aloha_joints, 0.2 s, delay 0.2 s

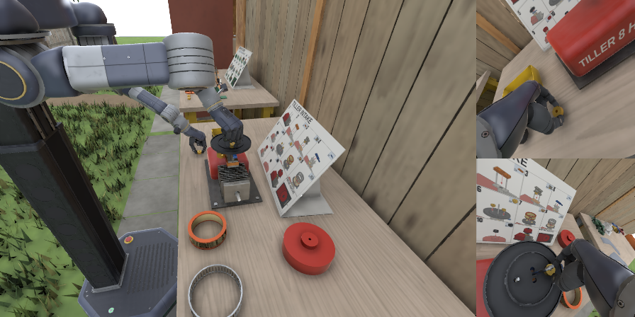R joints 3 91 -110 85 63 -92 127, 500 -30 218, 0 -1 -100, 75 -67 0, 2, tips 7 35 123, 16 60 124, 6 45 62, -10 43 56, -22 42 51. L joints 97 50 -135 101 4 -38 54, 381 267 17, 0 0 -100, -100 0 0, 9, tips 15 -31 124, 16 -63 125, 7 -45 63, -10 -42 56, -22 -41 51. Torso joints 634. Base. Camera 380 -688 606, 18 81 -56, 98 -20 1
[1.693, 0.870, -2.350, 1.761, 0.067, -0.671, 0.947, 0.09, 0.015, -0.031, 0.124, 0.016, -0.063, 0.125, 0.007, -0.045, 0.063, -0.010, -0.042, 0.056, -0.022, -0.041, 0.051, 0.055, 1.595, -1.920, 1.478, 1.096, -1.614, 2.220, 0.02, 0.007, 0.035, 0.123, 0.016, 0.060, 0.124, 0.006, 0.045, 0.062, -0.010, 0.043, 0.056, -0.022, 0.042, 0.051, 0.634, 0.000, 0.000, 0.000]

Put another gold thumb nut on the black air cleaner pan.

[1.690, 0.872, -2.347, 1.756, 0.072, -0.667, 0.946, 0.00, 0.017, -0.049, 0.118, 0.019, -0.044, 0.118, 0.007, -0.045, 0.063, -0.011, -0.042, 0.056, -0.021, -0.041, 0.051, 0.050, 1.593, -1.914, 1.466, 1.096, -1.605, 2.212, 0.00, 0.015, 0.035, 0.124, 0.016, 0.060, 0.125, 0.006, 0.044, 0.067, -0.010, 0.042, 0.059, -0.021, 0.041, 0.054, 0.634, 0.000, 0.000, 0.000]
